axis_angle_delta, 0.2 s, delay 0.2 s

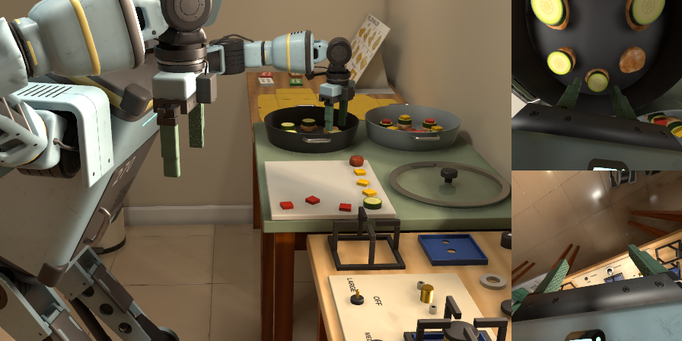R 339 -365 311, 0 0 -100, 0 100 0, 110. L 482 617 60, -1 -1 -100, 50 86 -1, 54. Base. Camera 605 -1213 629, -18 91 -36, 98 19 0

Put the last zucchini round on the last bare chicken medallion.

right position: 0.0 0.0 0.0
left position: 1.8 -7.0 3.5; rotation: 0.22 0.30 -0.93 0.1
base: 0.0 0.0 0.0
